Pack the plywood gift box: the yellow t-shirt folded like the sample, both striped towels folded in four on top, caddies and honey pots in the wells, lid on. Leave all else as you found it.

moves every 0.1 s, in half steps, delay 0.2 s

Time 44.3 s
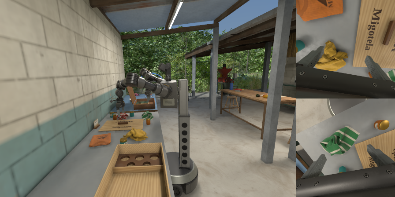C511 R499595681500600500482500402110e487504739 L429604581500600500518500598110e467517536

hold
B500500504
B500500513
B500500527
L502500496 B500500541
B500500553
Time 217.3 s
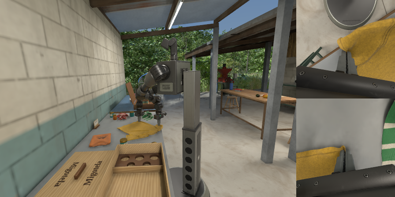C511 R466652657491599506576503565003e527560670 L523652618498600498425497434002e479555590

R500504500500498500500e528540483
Re528540481
Re528540479
Re527538474
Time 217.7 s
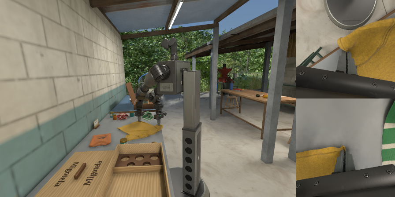C511 R466652657491599506575503566003e530566668 L523652618498600498425497434002e479555590

Re527538470
Re529538469
R500504500e529538467
Re527536466
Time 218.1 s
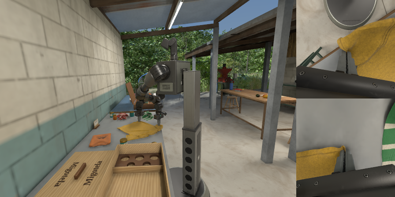C511 R466652657491599506575503566003e535573663 L523652618498600498425497434002e479555590

R500502500502500500500 L496494496500500498500
R498496498506500503500 L491484491502498496500
R494488495510500503500 L485466487505498494500
R493482493512500503500 L478450480505500494500
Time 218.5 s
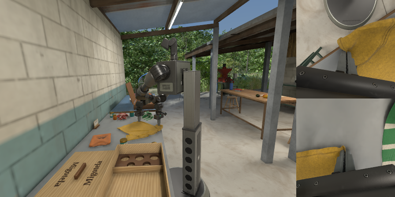C511 R466652657491599506575503566003e540579657 L523651618498600499425498434002e477555589

R491476491512500503500 L474442475505500494500
R491476489512500505500 L470444473505500492500
R487478489512500503500 L469450471507500491500
R485484489512500501500 L461458466507500491500
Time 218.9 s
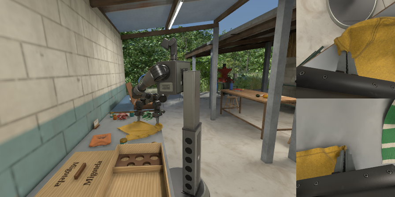C511 R464648656489598514575499566003e540580656 L519642614502600502425503434002e466550585

R483486486510500501500 L457464462509500491500
R483488486510500501500 L456470460509500489500
R483488486510498501500 L456472458509500489500
R481490484510498501500 L456474458509500489500
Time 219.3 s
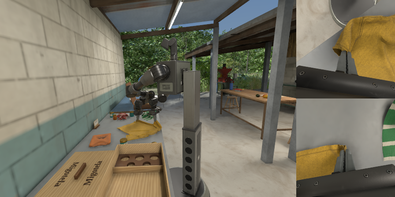C511 R462645653487597521575496566003e538579655 L511634607508599508425511434002e452546574

R483494484510500501500 L454484457509500489500
R483498484510500499500 L454496459509500489500
R483502484510500499500 L452510459509500489500
R481504484510498499500 L454518457511500487500e463506386
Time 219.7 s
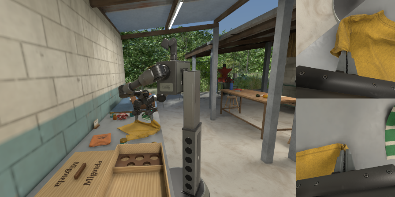C511 R458643650487595527575492566003e534577653 L502629599516598514427521435002e440544557

R484506482508498499500 L454524457511500487500e471508383
R483506484508498501500 L454526459511500487500
R484510482508500501500 L455532462511500489500
R485512485508500499500 L459536462511500489500
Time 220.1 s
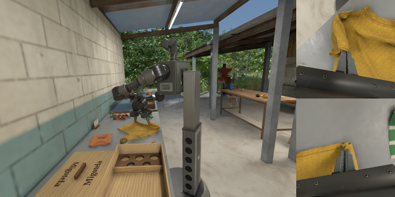C511 R455644647487594533574487566003e529573650 L493633591523595520429531437002e434546535

R483514486508500497500 L463540466509500489500
R485518487506500497500 L465546469509500489500
R487518489506500497500 L470546475509500491500
R489516491 L474542477509500493500
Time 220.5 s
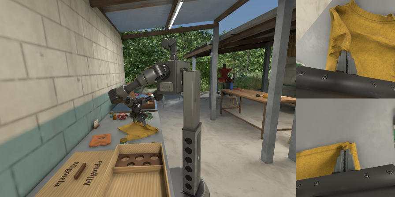C511 R452647644488592538574482565003e524570645 L485640584531592526431540439002e434549518

R493512493504498498500 L481532484507500495500
R494508497 L487524487
R496504498 L494512495502500498500
L498506498
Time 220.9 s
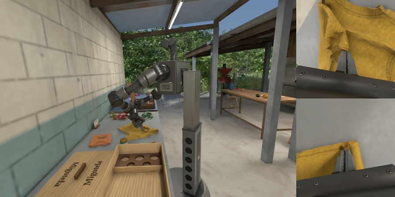C511 R450649643490591540574480565003e521567641 L481647581535589530433546441002e436551512

hold
hold
hold
hold
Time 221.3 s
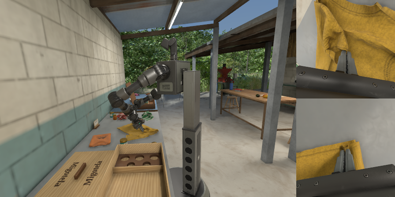C511 R449650642489591541573479565003e520567639 L480649580535588531434547442002e436551511

L496498496500500498500
L491496491502500496500
L486496483503500494500
L482496478505500494500
R500500500500502500500 L484500478505500494500
R500500500 L486504481505500494500
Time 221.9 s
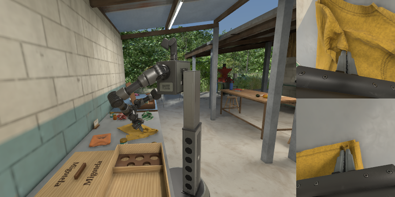C511 R449650642489591541573479565003e520567639 L479648578537587532435549442002e436551509

L491504487
L493504491502500498500
L496502496
hold
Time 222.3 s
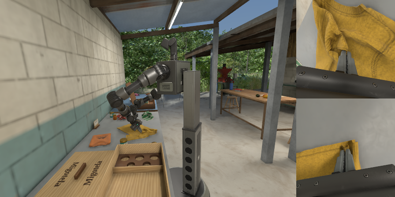C511 R449650642490591541574479564003e520566639 L476649574540585534436553444002e436550504

hold
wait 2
L504500504
L507500507
R500500500 L513500511
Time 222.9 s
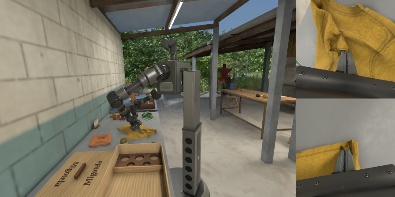C511 R449650642490591541574479564003e520566639 L475649574540585535436553444002e436550503

L515500513
L515500513
L511500511
L509500509
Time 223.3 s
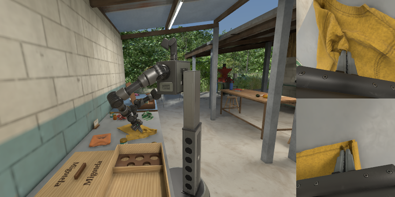C511 R449650642490591541574479564003e520566639 L478649576540585534436553444002e437551505

L507500507
Le497498506
hold
hold
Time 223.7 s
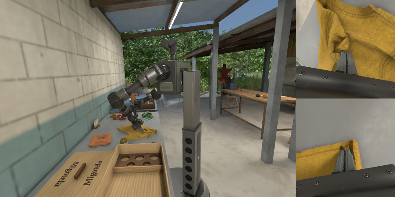C511 R449650642490591541574479564003e520566639 L479649578540585534436553444002e437551507

hold
R500500500500500500522 L500500502500500500522
hold
hold
hold
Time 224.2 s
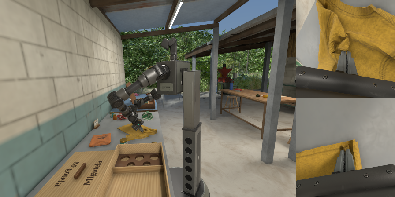C511 R449650642490591541574479564010e520567639 L479649578540585534436553444002e437551507

hold
L498502498
hold
hold
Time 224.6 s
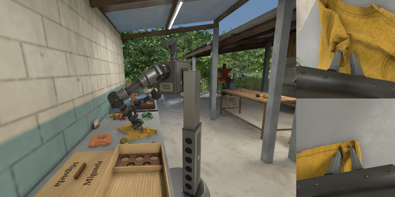C511 R449650642490591541574479564025e520566639 L479649578540585535436553444024e436551507

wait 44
R498490496 L493492491498500504503
R497480494498500500505 L482482482495498508505
R499464492494500501500 L469470471491498513500
R505454494490500503507 L461462462486500517503
R512448499485500505500e541534536 L456456458484500519500
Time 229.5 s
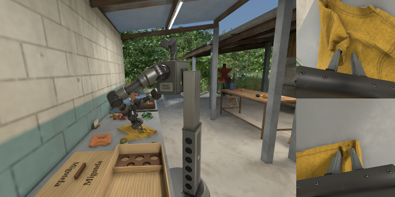C511 R448646641490591539574480565027e520567641 L476646575536587532435548442029e435548505

R518448504483502506500 L456456458482500518500
R521450508481502506500 L454458457482500520500
R519450508484502504504 L454458459482500520504
R517456508485500505500 L457462462484500517500
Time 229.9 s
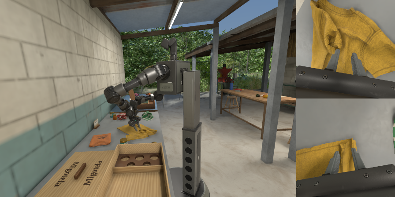C511 R451636641486594530575491566032e528574646 L467638567524594523429533438032e432539502

R516464503488500503500 L465468469487500513500
R514474503490500503500 L474478477489500511500e489472507
R508482503492502501500 L483484486493502507500e491476509
R504490502 L491492493496502504500e495488508
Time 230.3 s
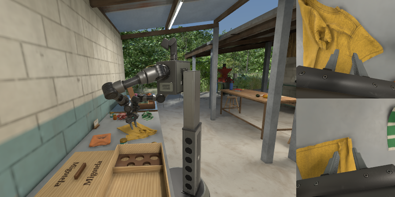C511 R454629642484596521575498566036e534579644 L460631560515598514427520435036e429532501

R502496500
hold
hold
hold
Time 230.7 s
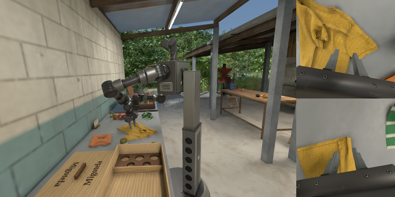C511 R455628643484597519576500566036e534580642 L459630559513598512426518435036e429530502

R502500502
R502500504 L502500504 B500500501
R502500504 B500500503
R502500504 L500500504 B500500506
R504500504 L500500504 B500500508
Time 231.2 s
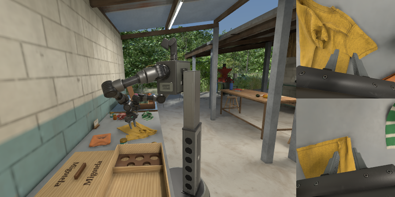C511 R455628643484597519575500566036e534580642 L459630560513598512426518435036e429530502

R505500507500502500500 L499498506500502500500 B500500509
R509500509500504500500 L501498510500504500500 B500500510
R511500515 L501500514 B500500511
R512500517500504500500 L500500516500504500500 B500500513
